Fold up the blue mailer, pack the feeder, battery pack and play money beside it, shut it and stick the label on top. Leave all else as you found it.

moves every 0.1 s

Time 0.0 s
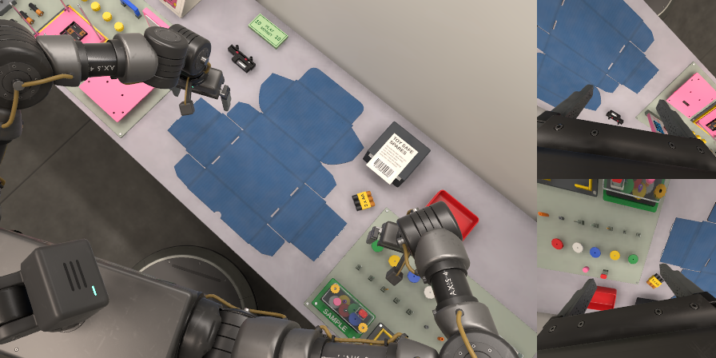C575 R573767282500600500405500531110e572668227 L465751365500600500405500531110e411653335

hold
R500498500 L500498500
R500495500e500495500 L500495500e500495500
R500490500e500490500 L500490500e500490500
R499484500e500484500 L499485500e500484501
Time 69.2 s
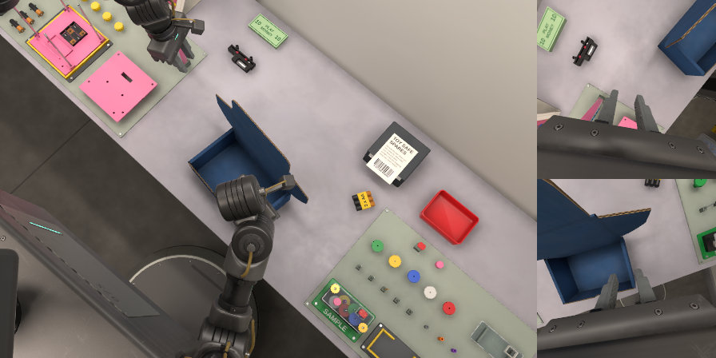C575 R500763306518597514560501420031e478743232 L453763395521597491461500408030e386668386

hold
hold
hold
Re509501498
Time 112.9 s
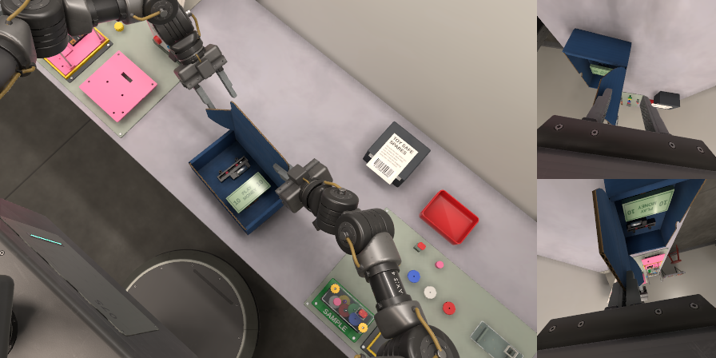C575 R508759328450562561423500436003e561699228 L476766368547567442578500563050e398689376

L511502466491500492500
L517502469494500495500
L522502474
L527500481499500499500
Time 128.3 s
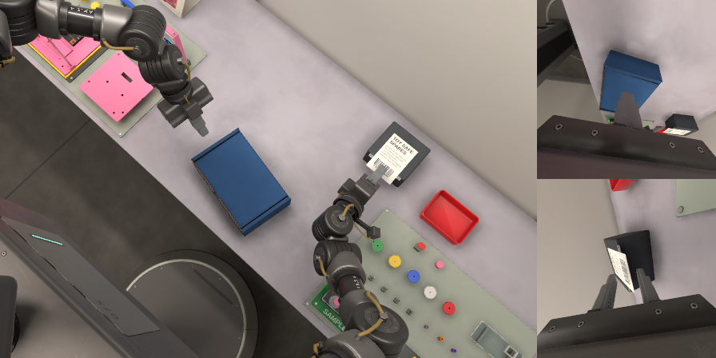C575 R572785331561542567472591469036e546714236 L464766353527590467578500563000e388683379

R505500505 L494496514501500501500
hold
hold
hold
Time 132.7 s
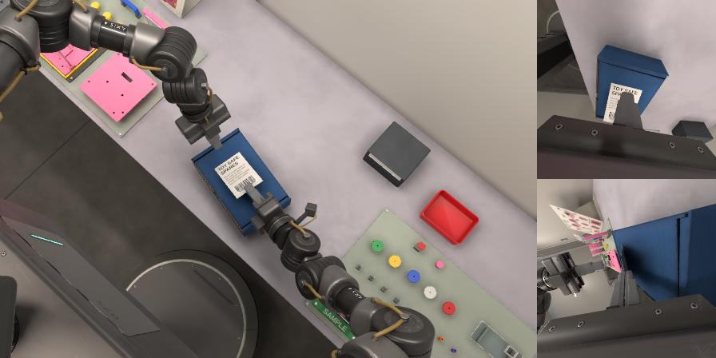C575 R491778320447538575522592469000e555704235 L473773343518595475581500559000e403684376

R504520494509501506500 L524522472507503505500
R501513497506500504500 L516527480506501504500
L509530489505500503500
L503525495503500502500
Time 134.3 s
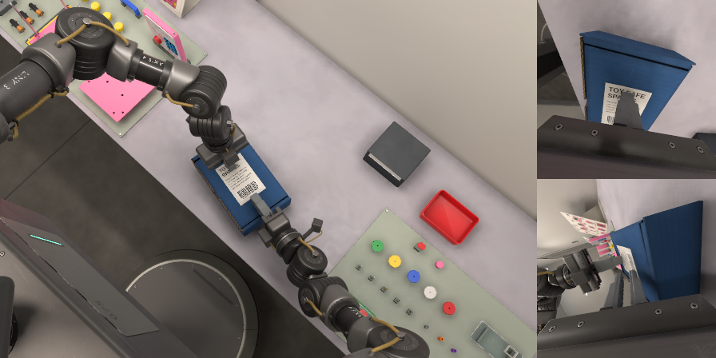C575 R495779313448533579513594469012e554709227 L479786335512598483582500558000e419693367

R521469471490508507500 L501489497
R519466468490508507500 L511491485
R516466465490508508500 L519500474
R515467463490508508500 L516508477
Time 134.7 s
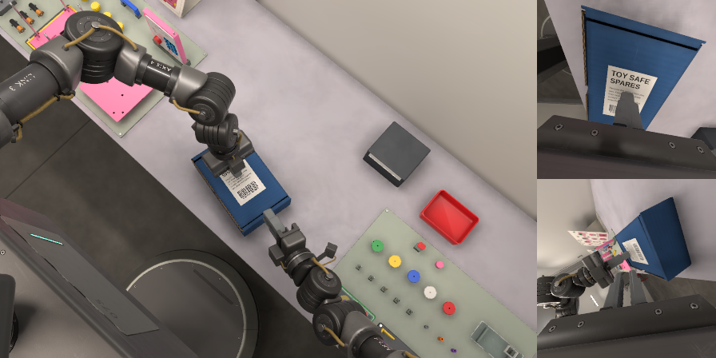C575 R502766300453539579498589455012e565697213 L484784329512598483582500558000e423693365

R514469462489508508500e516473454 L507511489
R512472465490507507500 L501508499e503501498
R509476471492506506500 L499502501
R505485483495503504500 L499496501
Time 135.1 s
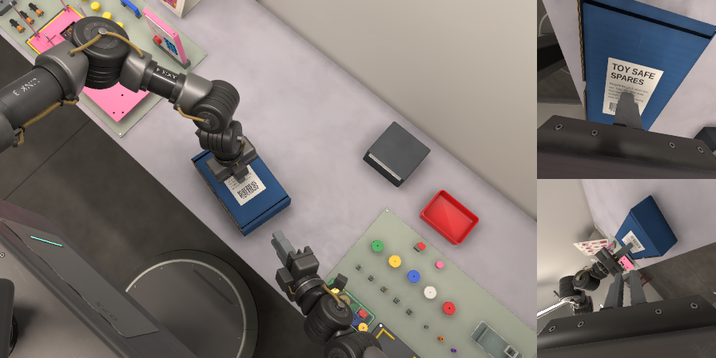C575 R507755286457545578485582445012e570686196 L485786327512598483582499558000e426694363

R502496494498501502500 L501489498
L511491486
R500500501 L519500475
L515509477
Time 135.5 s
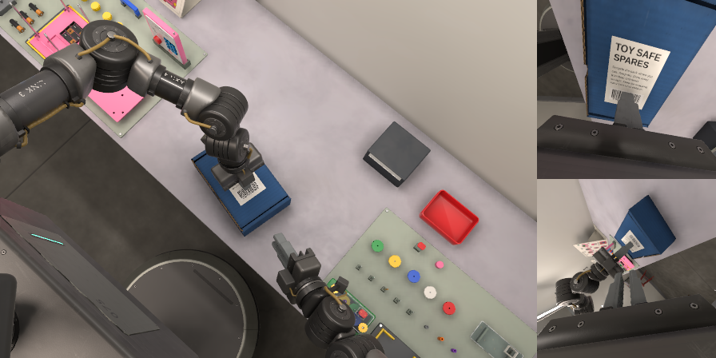C575 R507755286457545578485582444012e570685194 L490784321512598483582500558000e430694361

L507511490
L500508499
L499502501
L499496501
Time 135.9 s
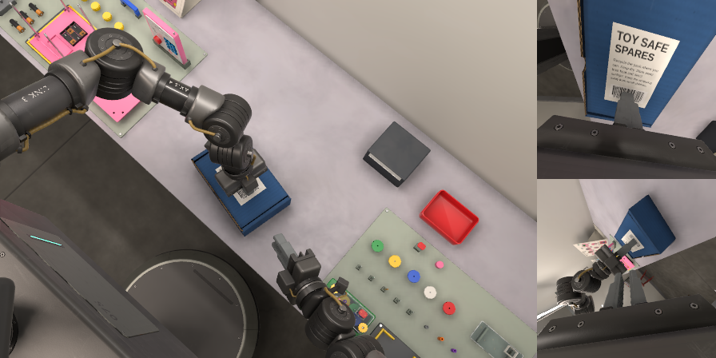C575 R507754286457545578485582444012e570685194 L490786320512598483582500558000e432695358

L499489501
L500488500
hold
hold
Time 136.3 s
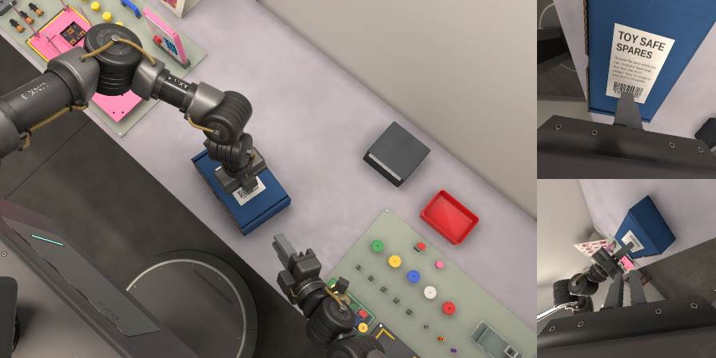C575 R507755286457545578485582444012e570685194 L490783320512598483582500558000e432694359

hold
hold
R500500500500500500540 L496485506498500499540
R500500500500500500540 L490470512496500497540
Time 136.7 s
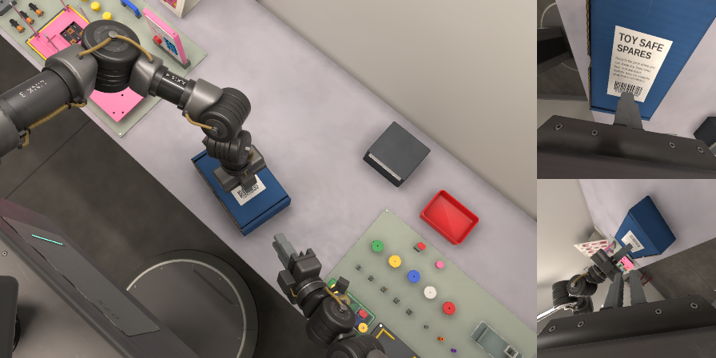C575 R507755286457545578485582444019e570685194 L490779321513597482582500558000e431693360

R499500500500500500540 L481463521495500496540
R498500500500500500534 L473468525494500496540
L468472529494500496540
L466475530494500496528e448482526
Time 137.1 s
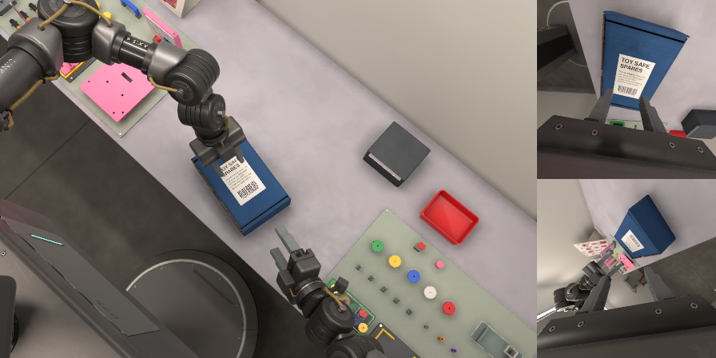C575 R507755286457545578485582444060e570685194 L479766332519595474582500558054e415686372

L465478530494500496500
L466478530494500496500
L468480527494500497500
L472482524495500497500
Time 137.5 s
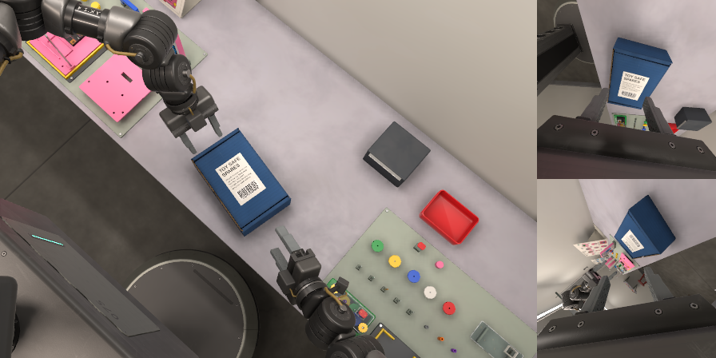C575 R507755286457545578485582444060e570685194 L466758343523591467582500558060e394680380

L483489514
hold
R501500500
hold
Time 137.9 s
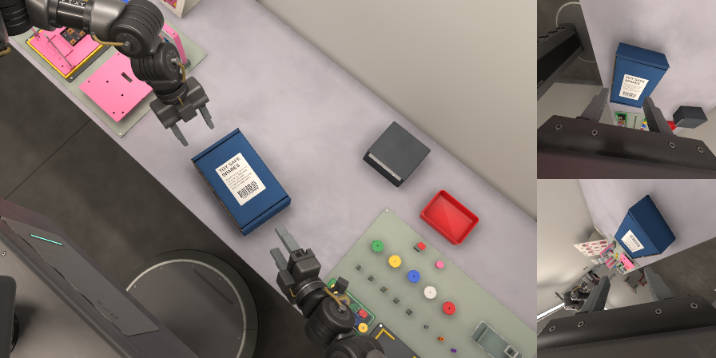C575 R507755286457545578484582444060e570685194 L463756346524591466582500558060e388678381

hold
L499500501
hold
R500499500
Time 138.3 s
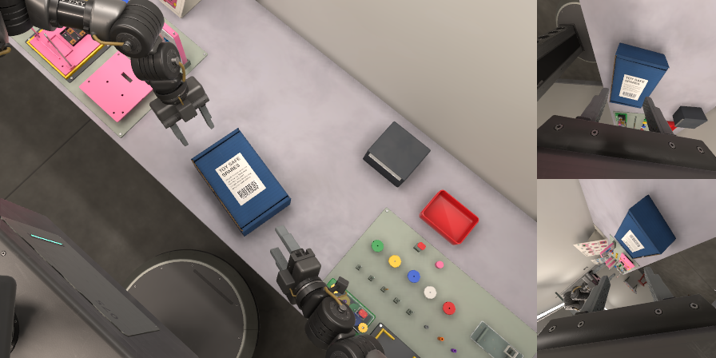C575 R507754286457545578485582444060e570685194 L463756346524591466582500558060e388678381

hold
hold
R500500499
hold
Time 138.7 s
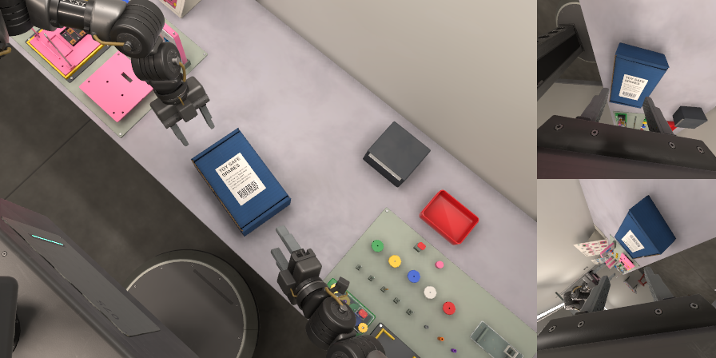C575 R507754286457545578485582444060e570685194 L463756346524591466582500558060e388678381

hold
hold
hold
hold
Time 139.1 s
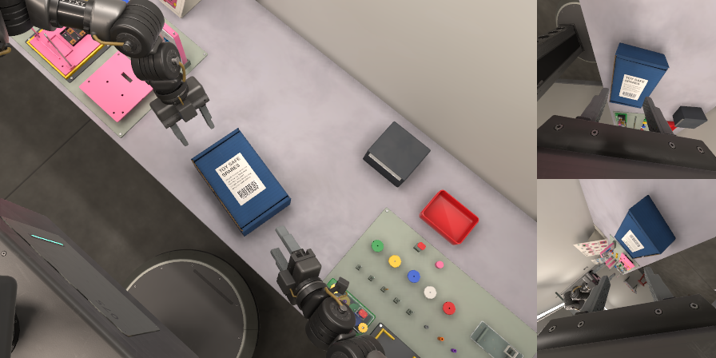C575 R507754286457545578485582444060e570685194 L463756346524591466582500558060e388678381

hold
hold
hold
hold
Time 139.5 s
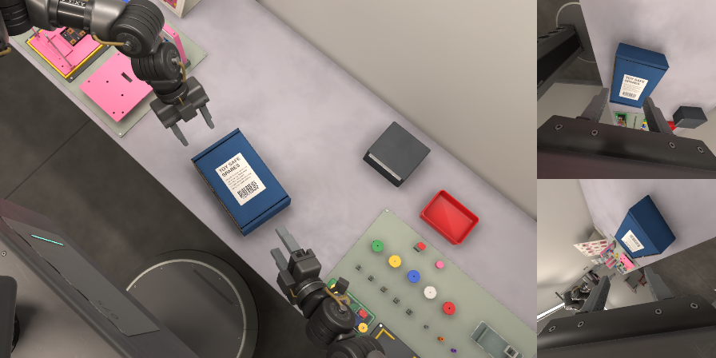C575 R507754286457545578485582444060e570685194 L463756346524591466582500558060e388678381

done
